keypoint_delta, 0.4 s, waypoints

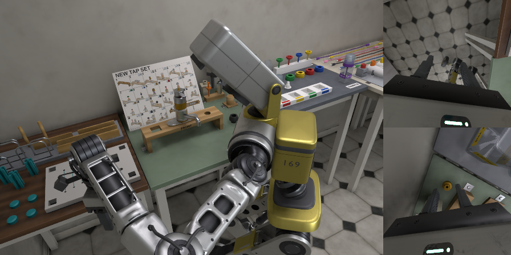R 97 713 1468, 0 100 1, 90 1 -44, 41. L -249 555 444, 0 100 0, 4 0 100, 65. Base. Camera 1535, -5 56 83, 100 8 0

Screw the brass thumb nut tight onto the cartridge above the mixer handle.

R498528500502500499502499499 B500500500
